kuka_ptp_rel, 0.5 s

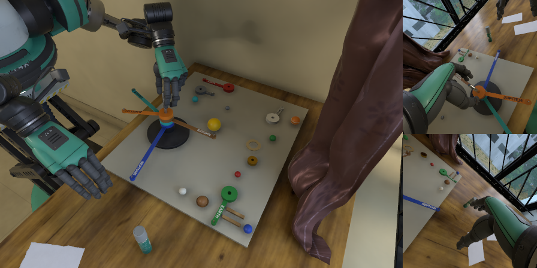R joints 54 37 -37 132 35 -109 54, 462 -119 172, 0 0 -100, 100 0 0, 96, tips 15 -12 123, 21 106 124, 4 106 125, -13 107 122, -28 104 102. L joints 32 48 -8 128 68 -88 14, 450 183 162, -9 -14 -99, -85 52 0, 51, tips 16 -13 124, 24 -80 126, 7 -80 125, -10 -41 59, -22 -40 52. Torso joints 190. Base. Camera 835 -269 641, -34 58 -74, 86 50 0

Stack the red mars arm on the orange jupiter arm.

R: PTP_REL {A1 0.01, A2 0.03, A3 0.07, A4 -0.03, A5 0.06, A6 0.02, A7 -0.04}
L: PTP_REL {A1 -6.70, A2 4.93, A3 11.87, A4 -0.97, A5 -4.19, A6 -0.95, A7 5.48}
L: GRIP(53.7)
L: SET_ring({ring_x 0.1, ring_y 0.3, ring_z 1.3})
L: SET_little({little_x 1.0, little_y 0.8, little_z 4.1})
